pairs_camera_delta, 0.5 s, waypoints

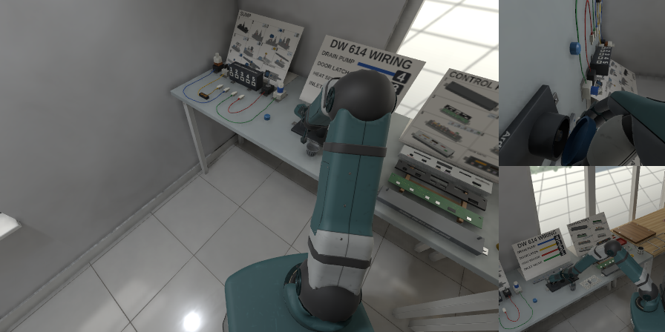R 261 -212 923, 59 3 81, -59 -66 46, 51, tips 14 10 124, 22 81 126, 5 70 123. Base. Camera 657, 0 -62 -78

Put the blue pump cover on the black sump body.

position x=+4 y=+7 z=+14 rotation rx=+1.9 ry=-0.3 rz=+1.9 grip=-22 thumb thumb_x=+4 thumb_y=+22 thumb_z=-2 index index_x=-2 index_y=-23 index_z=-4 middle middle_x=+0 middle_y=-4 middle_z=+0 | base forward=+0 left=+0 turn_left=+0.0
